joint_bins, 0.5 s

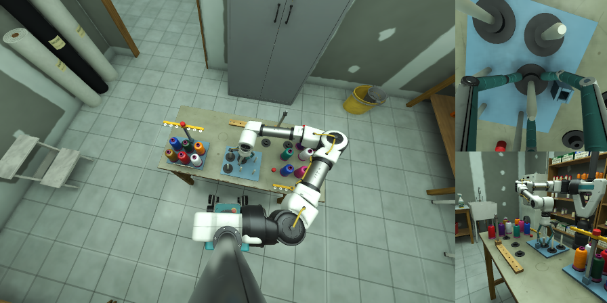R joints 95 40 -108 114 -96 74 -81, 413 -90 30, 0 0 -100, 91 -42 0, 38, tips 0 -25 198, 23 13 198, -21 12 198. Torso joints 334. Base. Camera 75 -5 1034, 36 2 -93, 3 -100 0

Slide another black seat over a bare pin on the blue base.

148 133 142 135 152 147 126 59 128 127 129 128 128 129 127 129 129 128 128 128 128
